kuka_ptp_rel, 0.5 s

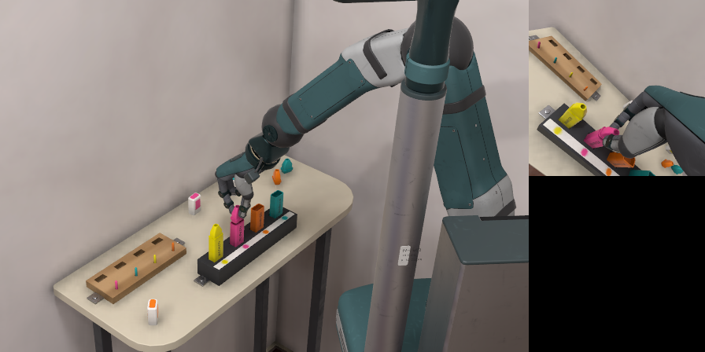R joints -44 16 121 12 -2, 404 346 116, -6 -9 -99, 70 71 -11, 0, tips 15 37 124, 16 59 126, 7 45 64. Torso joints 574. Base. Camera -905 455 1083, 82 -10 -56, -10 -99 3

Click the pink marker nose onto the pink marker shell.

PTP_REL {A1 0.26, A2 1.21, A3 -0.16, A4 -0.97, A5 0.18}
GRIP(0.3)
SET_thumb({thumb_x 1.0, thumb_y 0.8, thumb_z 0.6})
SET_middle({middle_x 0.0, middle_y -0.1, middle_z -1.0})
